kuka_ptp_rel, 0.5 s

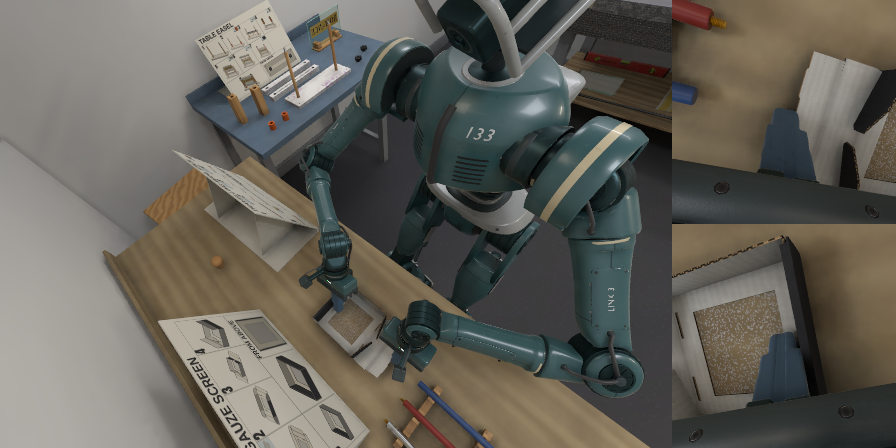R joints 41 26 -68 102 -143 73 60, 446 -27 16, 31 26 -91, 16 -96 -22, 0. L joints 29 41 -53 114 -144 85 68, 418 170 25, 29 -5 -96, 20 -97 11, 0. Torso joints 432. Base. Camera 526 289 846, -24 -53 -81, -78 60 -16

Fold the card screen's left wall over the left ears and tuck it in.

R: PTP_REL {A1 0.02, A2 -0.08, A3 -0.04, A4 0.05, A5 -0.10, A6 0.13, A7 0.10}
L: PTP_REL {A1 -3.61, A2 2.56, A3 3.30, A4 0.11, A5 5.11, A6 -11.34, A7 -3.74}
L: GRIP(0.3)
